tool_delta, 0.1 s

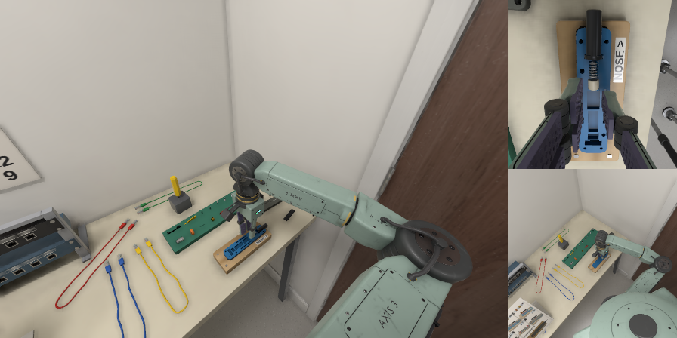R -17 501 382, 0 100 1, 66 0 -75, 19. Base. Camera 567, 0 57 82, 100 0 0

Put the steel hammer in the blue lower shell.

R471475481500500499507 B500500500
